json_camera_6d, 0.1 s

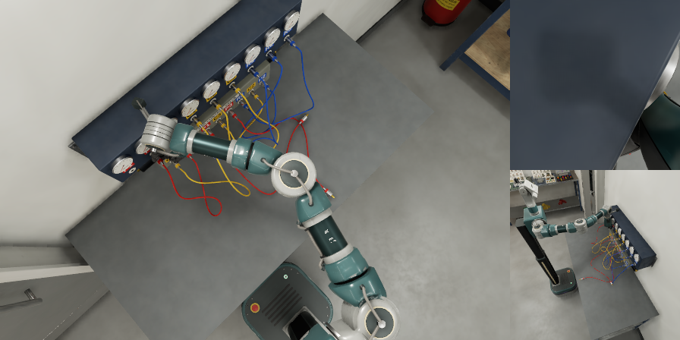R -279 -40 1026, -58 47 67, 59 -33 74, 9, tips 11 34 123, 22 58 125, 7 58 124, -10 43 56, -22 42 51. Base. Camera 1322, 0 -22 -97
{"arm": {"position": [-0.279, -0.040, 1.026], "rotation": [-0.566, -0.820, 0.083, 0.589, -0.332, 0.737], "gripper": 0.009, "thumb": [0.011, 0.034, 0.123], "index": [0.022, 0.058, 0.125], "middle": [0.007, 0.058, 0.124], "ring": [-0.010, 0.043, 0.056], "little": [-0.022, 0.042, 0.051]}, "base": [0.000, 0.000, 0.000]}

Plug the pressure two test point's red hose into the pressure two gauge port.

{"arm": {"position": [-0.283, -0.040, 1.027], "rotation": [-0.567, -0.819, 0.081, 0.586, -0.333, 0.739], "gripper": 0.000, "thumb": [0.025, 0.070, 0.104], "index": [0.020, 0.036, 0.115], "middle": [0.005, 0.039, 0.114], "ring": [-0.011, 0.042, 0.056], "little": [-0.022, 0.042, 0.051]}, "base": [0.000, 0.000, -0.001]}
